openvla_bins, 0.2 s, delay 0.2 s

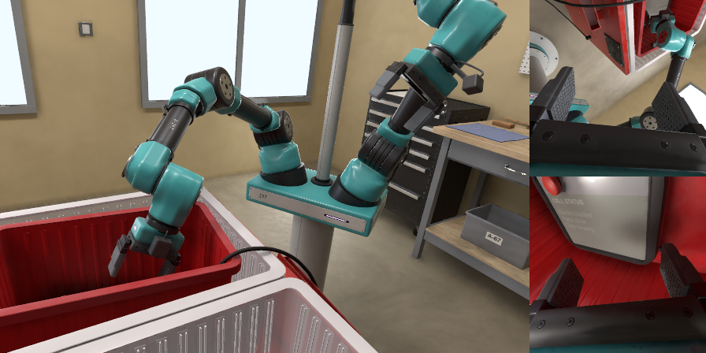R -252 194 755, -44 90 4, 75 35 56, 94. L 248 -127 704, -63 74 22, -76 -54 -36, 94. Camera 618, 8 -92 -38

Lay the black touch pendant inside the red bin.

134 92 121 121 125 130 254 128 128 128 128 128 128 254
